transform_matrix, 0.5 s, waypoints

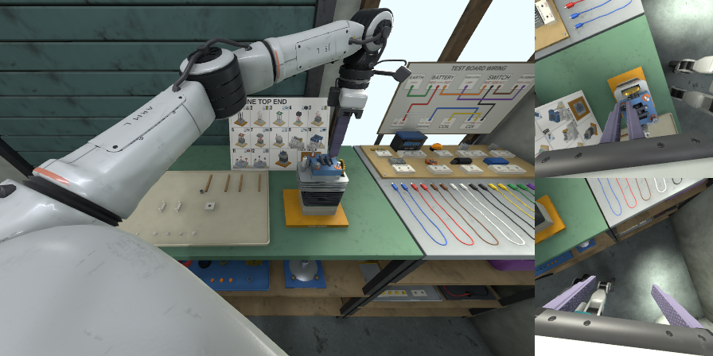R 405 -302 298, 0 0 -100, 0 -100 0, 128. L 600 130 230, 0 0 -100, -93 -36 0, 12. Base. Head 34 42. Camera 140 47 506, 62 42 -67, 56 -83 0
right matrix: 1.000 -0.002 -0.001 0.405 -0.002 -1.000 0.001 -0.302 -0.001 -0.001 -1.000 0.298; gripper: 0.128
left matrix: 0.359 -0.933 0.001 0.600 -0.933 -0.359 -0.003 0.130 0.004 0.000 -1.000 0.230; gripper: 0.012
base: 0.000 0.000 0.000
head: 0.593 0.731

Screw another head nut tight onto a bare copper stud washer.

right matrix: 1.000 -0.002 -0.001 0.405 -0.002 -1.000 0.001 -0.302 -0.001 -0.001 -1.000 0.299
left matrix: -0.645 -0.764 -0.003 0.600 -0.764 0.645 -0.005 0.131 0.005 -0.001 -1.000 0.230; gripper: 0.000
